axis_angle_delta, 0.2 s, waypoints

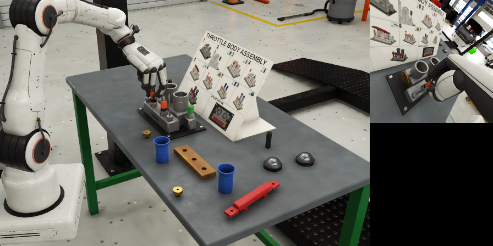R 428 408 108, 4 -2 -100, 82 -58 4, 12, tips 21 49 176, 34 81 178, 9 82 177, -15 61 80, -31 60 72. Base. Camera 401 -1045 764, 9 87 -48, 99 -10 0

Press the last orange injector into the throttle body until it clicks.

position: 0.0 0.0 -0.4; rotation: 0.14 -0.99 0.00 0.5; gripper: 0.1; thumb: 0.4 3.7 -1.5; index: -0.5 -2.0 -0.8; middle: -0.1 -1.6 -0.7; ring: 0.0 0.0 0.1; little: 0.1 -0.1 0.1
base: 0.0 0.0 0.0
